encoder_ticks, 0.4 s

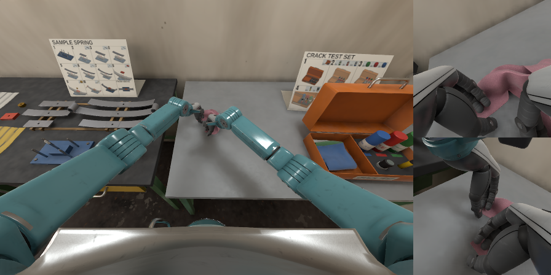R joints 45 7 -48 70 25 -58 44, 567 -6 839, -9 30 -95, 99 9 -7, 20, tips 15 29 124, 21 64 125, 4 64 125. L joints 59 1 -50 37 39 -39 31, 656 30 838, -1 -34 -94, -100 5 0, 20, tips 15 -29 124, 21 -64 126, 4 -63 125. Torso joints 353. Base. Head 0 54. Camera 125 0 1399, 58 0 -81, 0 -100 0
2559,2132,1499,2844,2328,1390,2553,20,15,29,124,21,64,125,4,64,125,2714,2055,1483,2464,2488,1608,2399,20,15,-29,124,21,-64,126,4,-63,125,353,0,0,2048,2049,2666

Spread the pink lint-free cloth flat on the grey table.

2545,2161,1493,2884,2369,1388,2506,20,14,29,124,21,64,126,4,64,126,2710,2061,1485,2472,2498,1603,2387,20,15,-29,124,21,-64,125,4,-65,125,352,0,0,2048,2049,2666
